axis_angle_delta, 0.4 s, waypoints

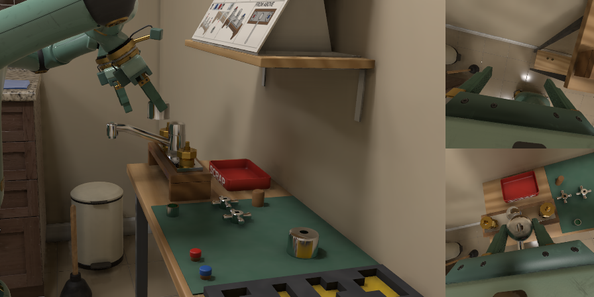R 504 -64 188, 57 0 -82, 0 -100 1, 51. L 473 309 120, 34 0 -94, 0 -100 0, 110. Base. Camera 298 -1183 385, 30 92 -25, 95 -30 4

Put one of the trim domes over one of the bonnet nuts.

right position: 0.0 10.9 -2.6; rotation: 0.80 0.27 0.54 0.4; gripper: 4.1
left position: 0.0 0.0 0.0; rotation: -0.85 0.13 -0.50 0.1
base: 0.0 0.0 0.0
